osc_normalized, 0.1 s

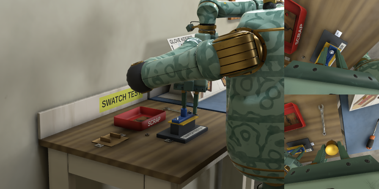R 406 -287 1061, 1 1 -100, 0 -100 -1, 37. L 352 -72 936, 1 0 -100, -96 -29 -1, 27. Base. Camera -387 1345 1387, 54 -81 -24, -83 -55 1

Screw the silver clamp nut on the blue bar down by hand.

[0.000, 0.000, 0.000, 0.000, 0.000, 0.000, 0.42, 0.000, 0.000, 0.000, 0.000, 0.000, 0.000, 0.52, 0.000, 0.000, 0.000]
